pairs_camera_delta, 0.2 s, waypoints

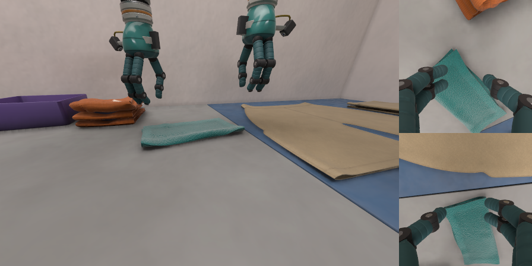R 128 -131 346, -1 89 45, 15 44 -88, 53, tips 0 -36 145, 12 34 147, -12 34 146. L -127 -99 348, 1 89 45, 33 -43 84, 49, tips 0 33 145, 12 -33 146, -12 -32 146. Base. Head 3 23. Camera 139, 0 -92 -39

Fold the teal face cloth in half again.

R: position x=+23 y=-4 z=-20 rotation rx=-2.4 ry=+0.4 rz=-0.4 grip=+1 thumb thumb_x=+0 thumb_y=+0 thumb_z=+0 index index_x=+0 index_y=+1 index_z=+0 middle middle_x=+0 middle_y=+1 middle_z=+0 | L: position x=+2 y=+4 z=-8 rotation rx=-2.4 ry=+7.4 rz=+4.2 grip=+1 thumb thumb_x=+0 thumb_y=+0 thumb_z=+0 index index_x=+0 index_y=+1 index_z=+0 middle middle_x=+0 middle_y=+0 middle_z=+0 | head pan=+0.1 tilt=+0.0
